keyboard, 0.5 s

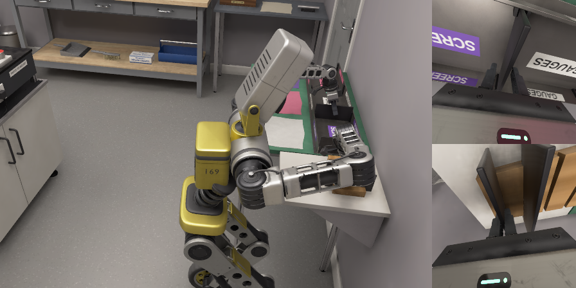R 550 943 1122, 34 94 -5, 13 0 99, 6. L 611 947 1635, 34 94 -5, 13 0 99, 32. Base. Camera 1002, 2 58 81, 100 -4 0

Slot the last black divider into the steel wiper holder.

R> a6 r82 s17 x5 L> a5 r68 s38
